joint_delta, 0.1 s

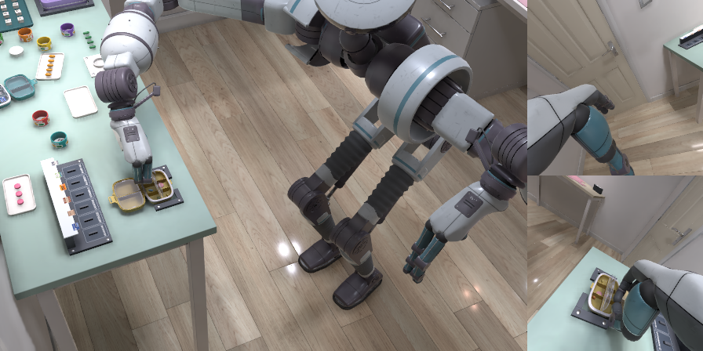R joints 118 64 -86 112 103 -53 -29, 682 -198 830, 2 3 -100, 33 94 4, 0, tips 24 46 133, 27 68 135, 9 54 90. L joints -10 71 92 132 94 -98 24, 420 511 1088, 0 0 -100, -100 0 0, 119, tips 21 14 152, 30 -130 154, 6 -130 154. Torso joints 286. Base. Camera 1146 822 2066, -44 -50 -74, -79 62 4

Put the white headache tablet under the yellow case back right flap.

R495501492505495509502500t500499500i500499500m500500500 L500499500501499500500500 T501 B500500500
